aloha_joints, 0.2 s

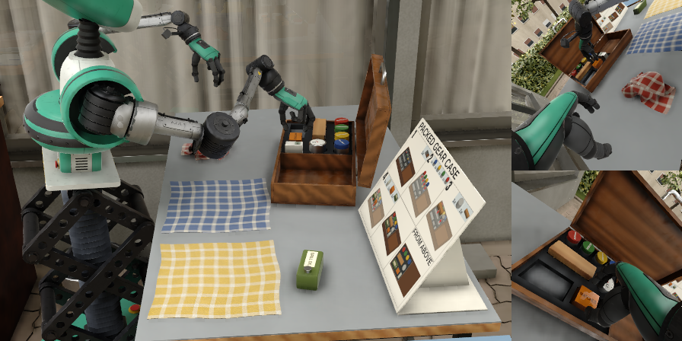R joints 73 7 -59 74 20 -98 73, 627 -17 929, 1 0 -100, 90 -44 1, 44, tips 15 17 124, 24 76 125, 7 76 125, -10 40 66, -21 39 59. L joints 82 90 -67 115 111 -64 -29, 439 314 1000, -1 -1 -100, -63 77 0, 70, tips 15 -4 124, 24 -89 126, 7 -89 125, -10 -40 66, -22 -39 59. Torso joints 234. Base. Camera -50 -1663 1702, 28 84 -46, 94 -33 -3
[1.435, 1.577, -1.171, 2.003, 1.932, -1.111, -0.509, 0.73, 0.015, -0.004, 0.124, 0.024, -0.089, 0.126, 0.007, -0.089, 0.125, -0.010, -0.040, 0.066, -0.022, -0.039, 0.059, 1.274, 0.120, -1.024, 1.288, 0.347, -1.711, 1.268, 0.46, 0.015, 0.017, 0.124, 0.024, 0.076, 0.125, 0.007, 0.076, 0.125, -0.010, 0.040, 0.066, -0.021, 0.039, 0.059, 0.234, 0.000, 0.000, 0.000]

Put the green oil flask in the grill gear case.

[1.435, 1.577, -1.171, 2.003, 1.931, -1.111, -0.508, 0.73, 0.015, -0.004, 0.124, 0.024, -0.090, 0.126, 0.007, -0.089, 0.125, -0.010, -0.040, 0.066, -0.021, -0.039, 0.059, 1.286, 0.154, -0.997, 1.344, 0.365, -1.755, 1.247, 0.49, 0.015, 0.016, 0.124, 0.023, 0.077, 0.125, 0.007, 0.078, 0.125, -0.010, 0.040, 0.065, -0.021, 0.039, 0.059, 0.234, 0.000, 0.000, 0.000]
